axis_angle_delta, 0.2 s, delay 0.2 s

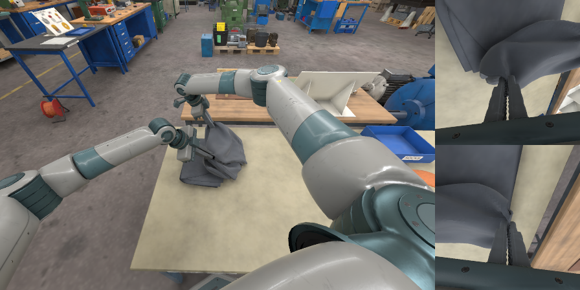R 742 -344 153, -5 -41 -91, 85 -49 17, 4. L 567 -240 151, 0 -61 -79, 81 -47 36, 5. Base. Head -29 46. Camera 128 -41 715, 61 -33 -72, -48 -88 0

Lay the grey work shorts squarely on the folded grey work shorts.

right position: 2.1 3.6 -2.7; rotation: 0.64 -0.77 0.01 1.1; gripper: 0.0
left position: 2.1 3.6 -2.7; rotation: 0.94 -0.03 0.35 1.3; gripper: 0.7
base: 0.0 0.0 0.0
